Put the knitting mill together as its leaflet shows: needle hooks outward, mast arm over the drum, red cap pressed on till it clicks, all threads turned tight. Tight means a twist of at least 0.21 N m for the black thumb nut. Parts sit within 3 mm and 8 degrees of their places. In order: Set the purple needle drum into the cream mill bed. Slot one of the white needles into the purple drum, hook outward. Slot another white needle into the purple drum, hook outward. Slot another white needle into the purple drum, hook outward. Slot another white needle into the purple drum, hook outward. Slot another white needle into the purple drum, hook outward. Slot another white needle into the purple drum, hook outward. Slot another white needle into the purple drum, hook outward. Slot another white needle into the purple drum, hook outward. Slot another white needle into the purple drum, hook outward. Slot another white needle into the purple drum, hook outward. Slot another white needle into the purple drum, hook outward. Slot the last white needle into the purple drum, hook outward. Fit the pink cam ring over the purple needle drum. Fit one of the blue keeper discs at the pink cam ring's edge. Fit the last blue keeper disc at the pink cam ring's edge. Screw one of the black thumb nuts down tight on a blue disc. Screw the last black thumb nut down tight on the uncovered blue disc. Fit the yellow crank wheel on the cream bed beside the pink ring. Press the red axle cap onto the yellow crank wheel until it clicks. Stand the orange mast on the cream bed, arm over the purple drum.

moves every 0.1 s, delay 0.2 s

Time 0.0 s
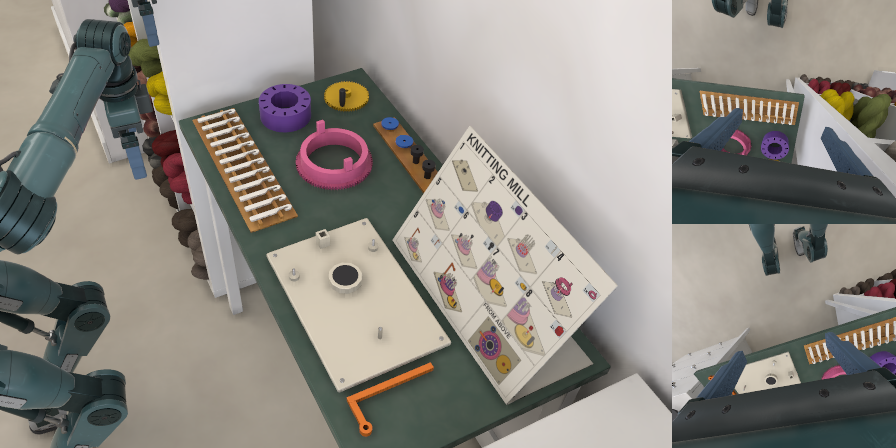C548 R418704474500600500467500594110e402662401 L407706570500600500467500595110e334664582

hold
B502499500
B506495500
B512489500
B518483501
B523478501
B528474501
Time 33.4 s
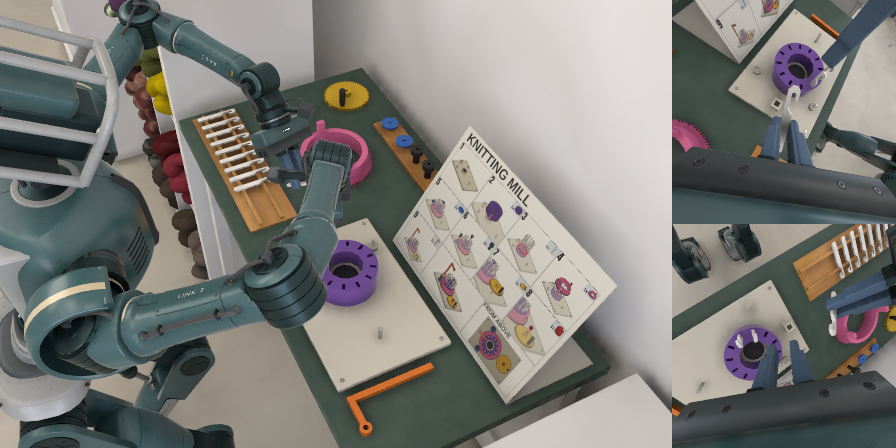C548 R495740478484588545481452586017e490683378 L488749498534578447422491438011e407702568

R502486509514491503500 L507493491498512493500
R501493505508496501500 L504495495499506496500
hold
R499500500
hold
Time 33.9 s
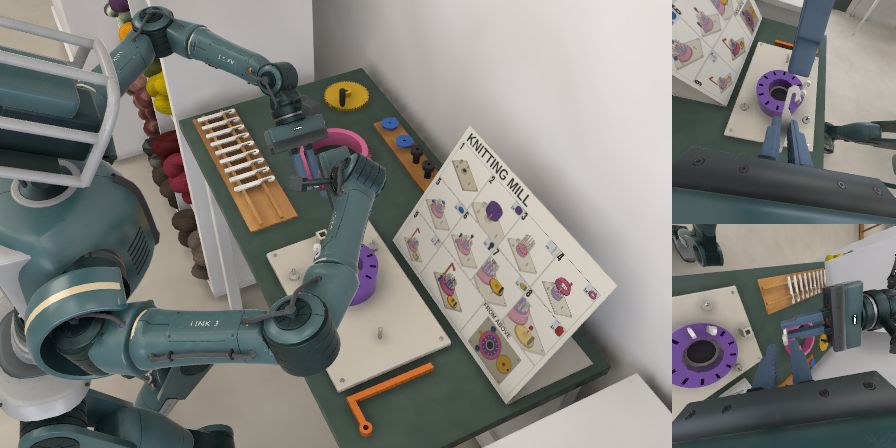C548 R496732483470571564470429564017e492692375 L492745493530571436409500458011e411705566

hold
R497505505499499500500
R494510510
R493513513
R494511510500500500483
R496506506 L500500500
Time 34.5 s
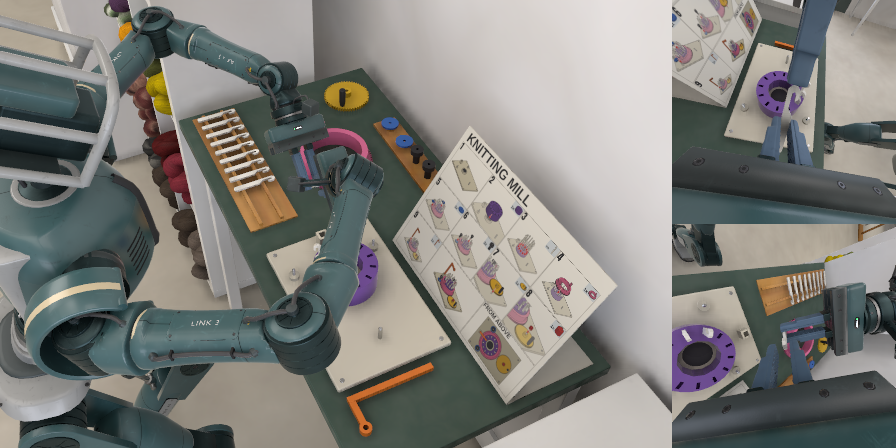C548 R495735486470571564470430564017e493693378 L492745493530571436410500457011e411705566

R499502502
hold
hold
hold
L500500500500500500510
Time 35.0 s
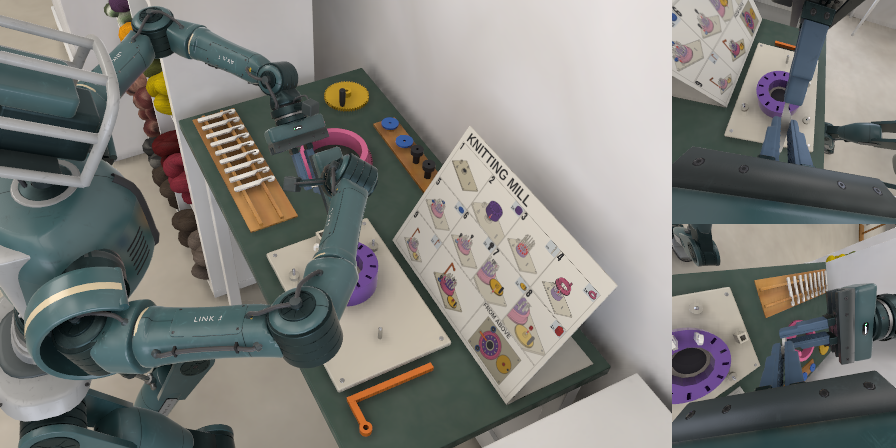C548 R493737488470571564470430564004e493694379 L492745493530571436410500457011e411705566

L500500500500500500509
hold
hold
R500498500 L499499501
R500492499498502500500 L496493508500500501500
R501486497495506500500 L491488516501497502500
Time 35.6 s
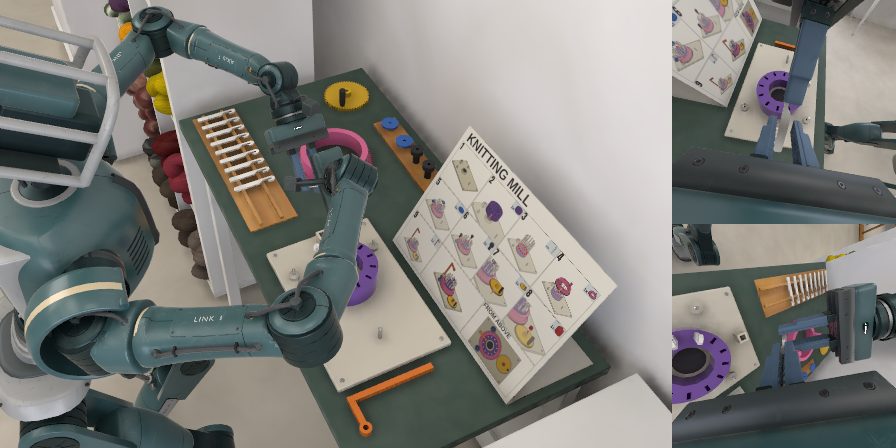C548 R493737488470571564470430564004e493694379 L492745493530571436410500457021e411705566

R501488494488514501500 L484496524503486507500
R502494491482522502500e486458509 L478510530505475514500
R503500487475530502500 L472523535507464520500
R504503484471535502500 L467531538508457524500
R503504482469537502500 L464535539509454526500
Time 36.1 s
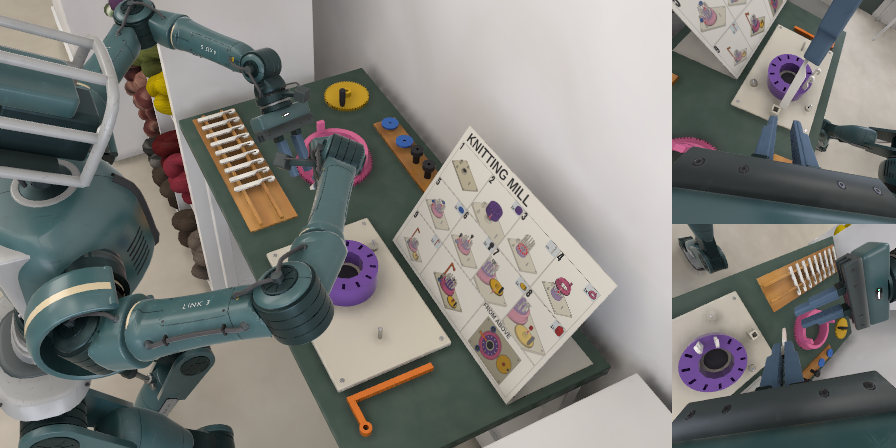C548 R494733485483583554489444582004e490682381 L485745504534578448424491436020e402701569

R503504482470537502500 L463535540509453526500
R502508484474533502500e479478539 L462535539509453526500e493494500
R501515486479527501500 L462534537509454525500
R500527491486517501500 L466535532509460523500
R500535496493508501500 L473535525507468519500
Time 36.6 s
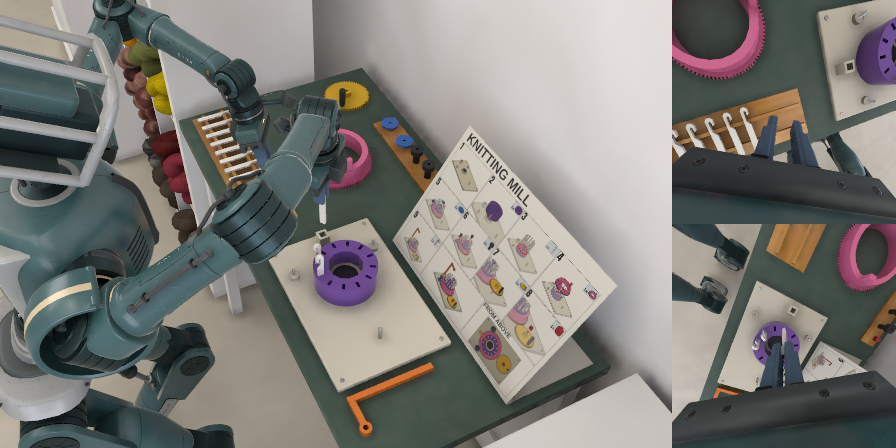C548 R496736476500600510546491588004e478663398 L465763524520597487503487401020e392698571

R500532499 L484531515504481511500
R500522499 L493523506502492505500
R500510500 L497513501
R500504500
hold
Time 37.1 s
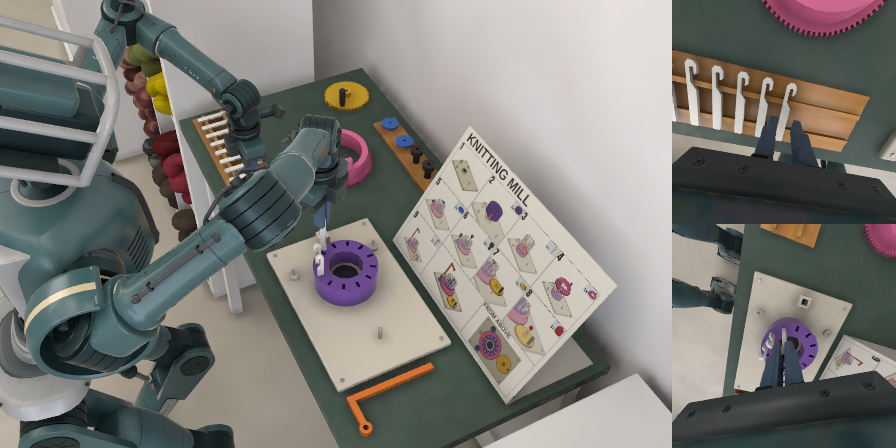C548 R495750474500600500556500583004e479666406 L456778533500600500542500409020e394700571

hold
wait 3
R501499500
hold
hold
hold
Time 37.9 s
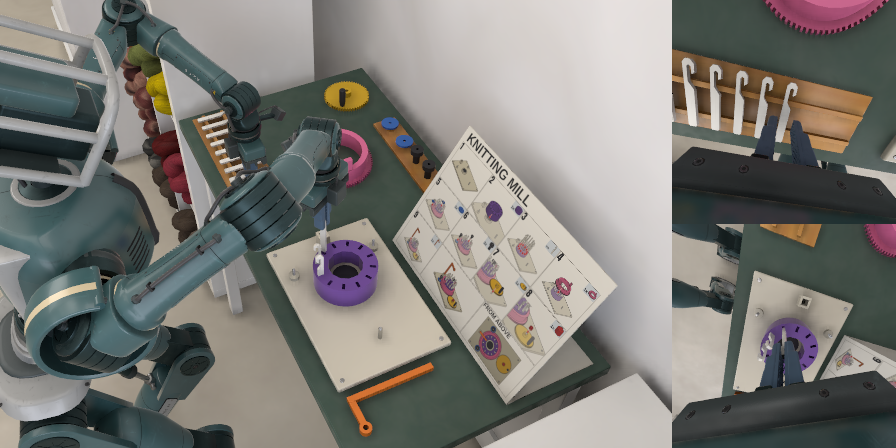C548 R496750475500600500556500583004e479667406 L455778533500600500542500409020e395701571

R500501500 L500506500500499500500
R500502500499501501500 L500513501
R500505500 L500515501
R500506500 L499513501500500500480
R500506500e499500503 L500507500
R500506500
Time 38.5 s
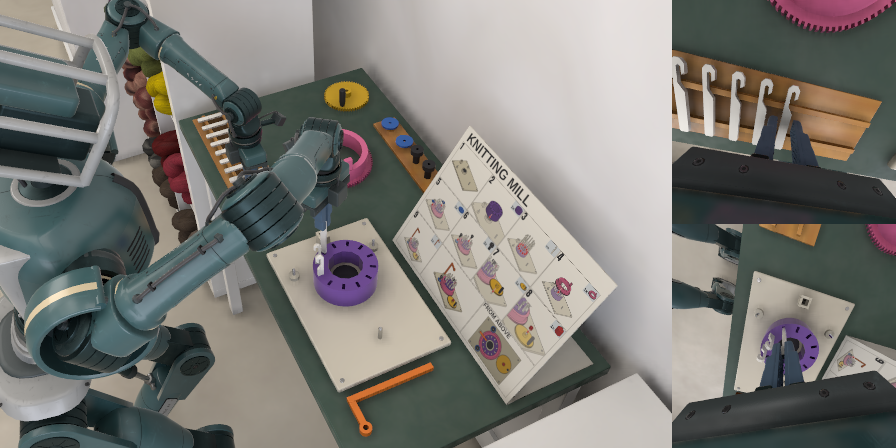C548 R496752475499600499557501582004e479668406 L456783534500600500543500410020e396702571

R500504500 L500501500
hold
hold
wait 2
R501509500e505507499 L500493500e498494500
R501518500e510514499 L500484499500501499500
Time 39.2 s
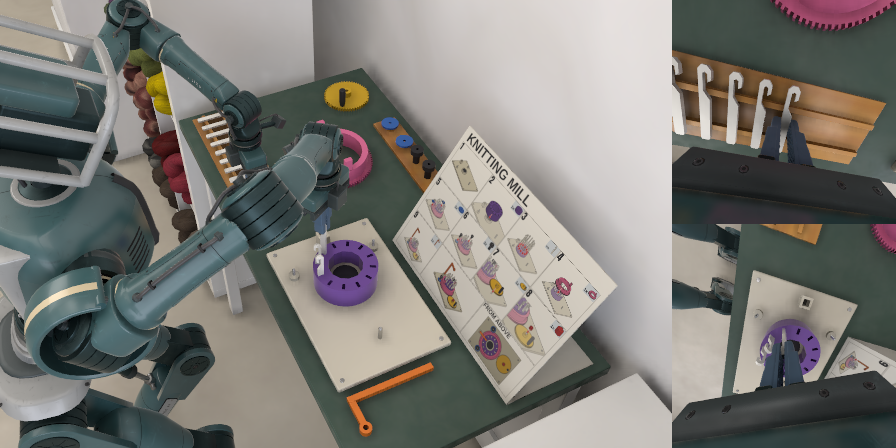C548 R496754475499600499557501582004e479668407 L455784533500600500543500410011e396703571

R501521500500501500500e509515501 L504477496499504498500
R500518500500501500510 L508474493498508496500
R500511500 L512472488497513493500
L516472484497517490500
L522475478496523487500
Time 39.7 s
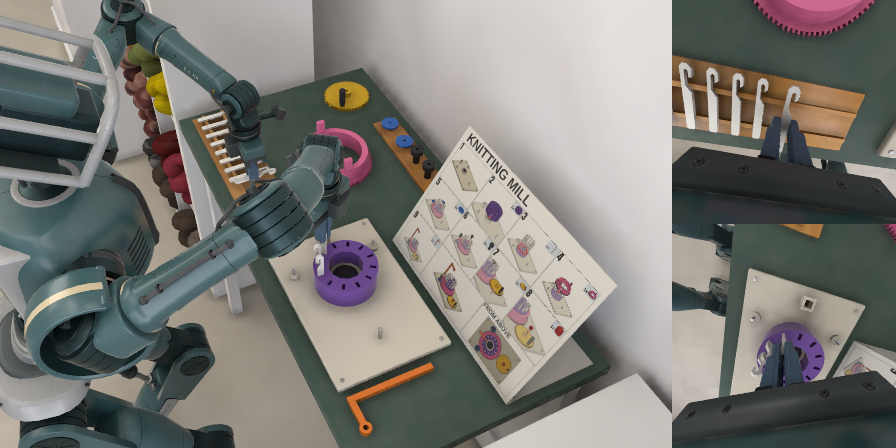C548 R496761475499600499557501582004e483673408 L457776532503600499537498407011e394700571

R501499500 L527479474494528485500
R501491501501499500500 L528481471494531484500e505498499
R500481502503496499500 L528481471494531483500e506499499
R501472504510488499500 L527480470494531482500e507502499
R501468507518479498500 L526481470493531483500e509504499
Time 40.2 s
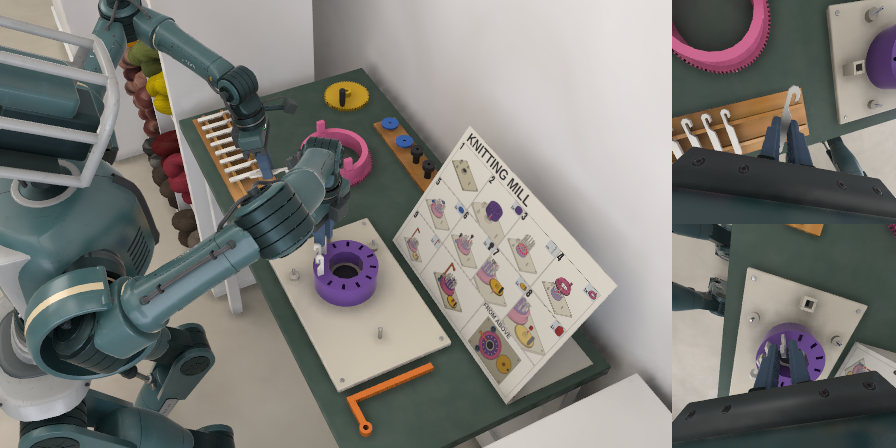C548 R496761475499600500557501582014e483673407 L469763520523596484493486401011e395698571

R502469510525470498503 L526481470493531483500
R501471512529465498500 L526480471494531483500
R501473512530464497500 L523482473495528484500
R500474510529465497500 L520483475495525485500
R499476508526469497500 L517486479495522487500
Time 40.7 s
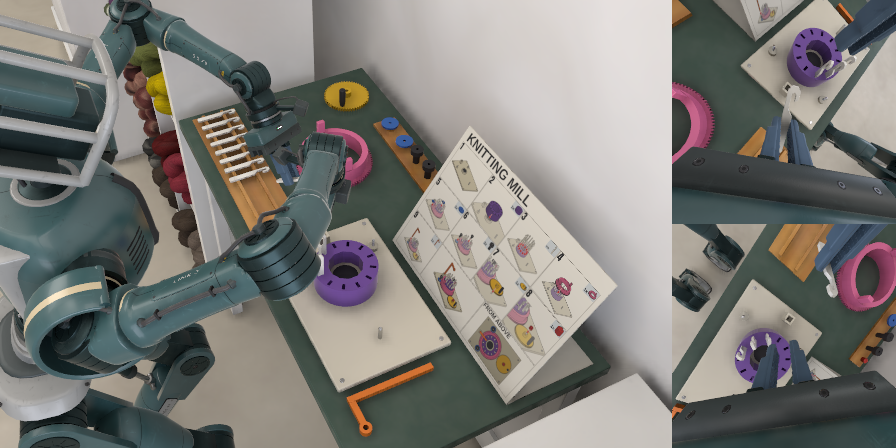C548 R496745479495594533519469593017e486675388 L482753505534583457437486423011e401700569

R500480507522474498500 L515488482496519490500
R499486505516481499500e506524493 L511491486497515492500
R499491503510487499500e503514497 L508493490498511494500
R499494502505493499500e501506499 L504496495499506496500
R500498501502498500500
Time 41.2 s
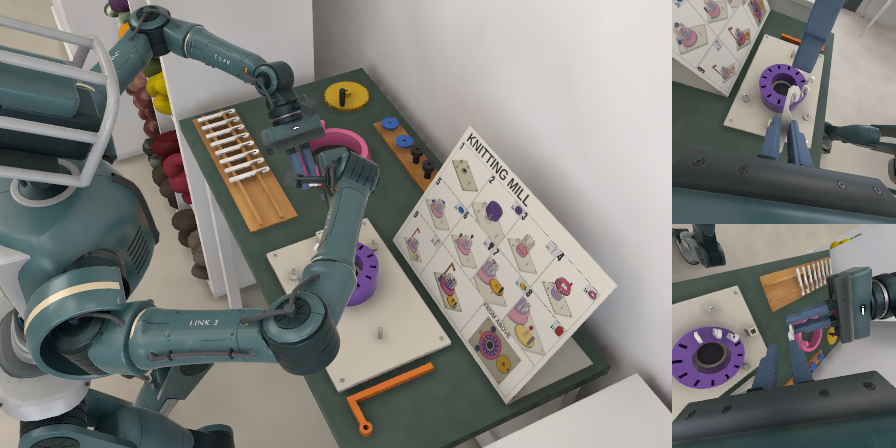C548 R497734483473574562474432569017e492692375 L491746494531572438412498453011e410705567

hold
hold
hold
R496506505
R493511511
R492513513
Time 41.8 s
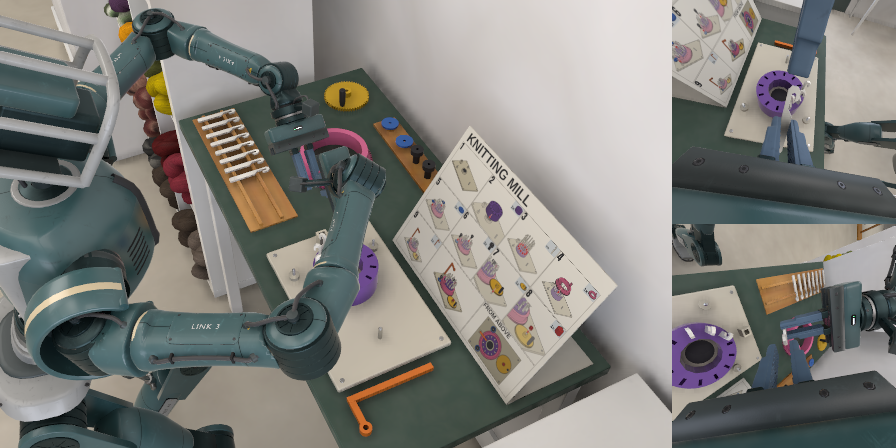C548 R496732483470571564470429564017e493694375 L492745493530571436409500458011e411706566

R494511511500500500483
R496507506
hold
hold
hold
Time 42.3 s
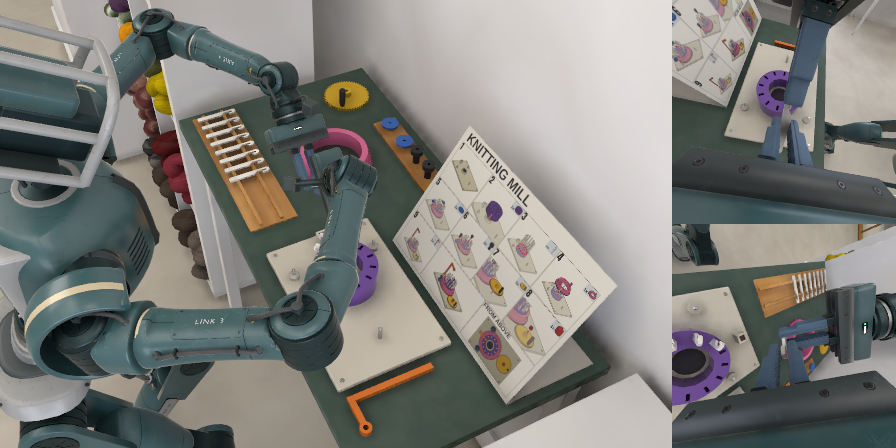C548 R493737489470571564470429564008e494695379 L492745493530571436409500458011e411706566

hold
L500500500500500500510
L500500500500500500509
hold
hold
R500498500 L499499501
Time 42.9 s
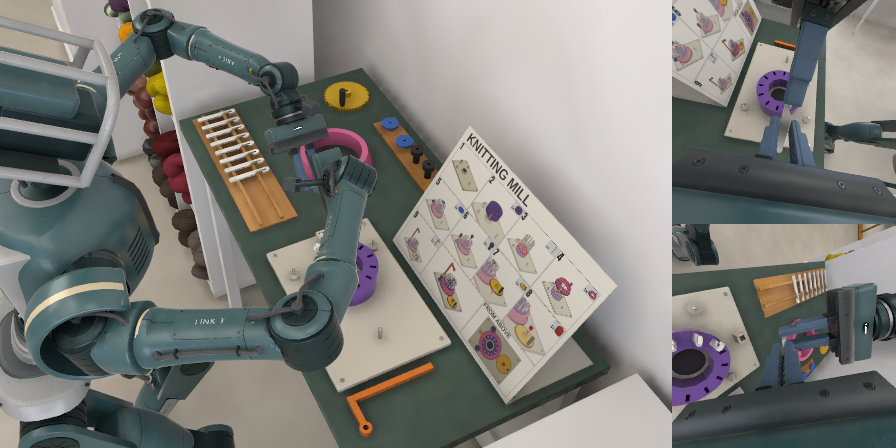C548 R493737488470571564470429564004e494695379 L492745493530571436409500458019e411706566

R501492500499503501500 L496493507
R502485499496507502500 L493488514500498502500e487492505
R504488498491517503500 L486494524502489506500
R506495496486526505500 L479506531504479512500
R508500494481534507500e483455513 L473518536506470517500
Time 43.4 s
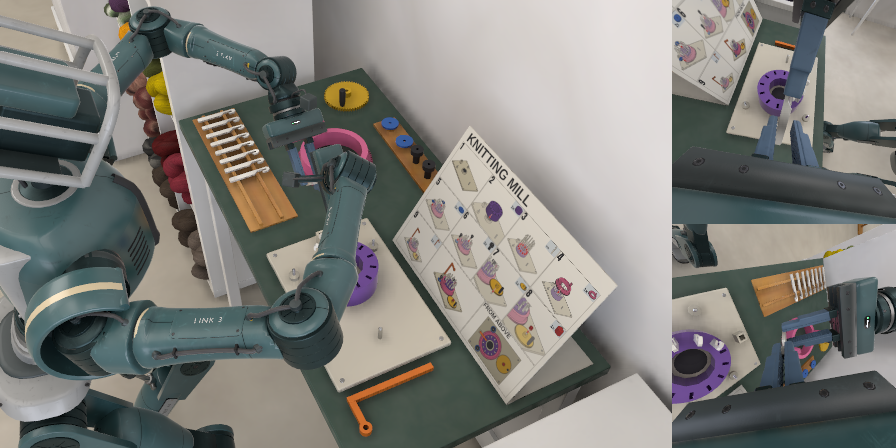C548 R494734488472572564474430567004e493693379 L491742496530571436410500457020e409704567

R509502493478540508500 L470525538507464520500
R510502491476543508500 L468528539508462521500
R509502490476543509500 L467529539508462521500
R508502490476543509500e477471540 L466529539508461521500
R506503490477542508500e479480542 L465529539507461521500
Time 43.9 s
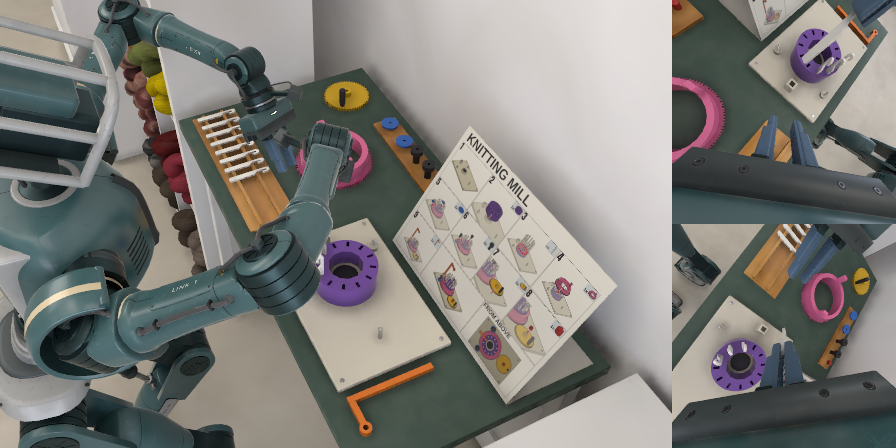C548 R498734484499591541538463585004e482668391 L475753516533588467454484413020e391700572

R505506491479537507500e485491539 L465528539507461522500
R504513492483531506500 L465528537507462522500
R503525495489521504500e504513521 L470530531507468518500
R501534497494511502500e510519511 L477532523506476514500
R500532499497504501500 L487527513503486508500
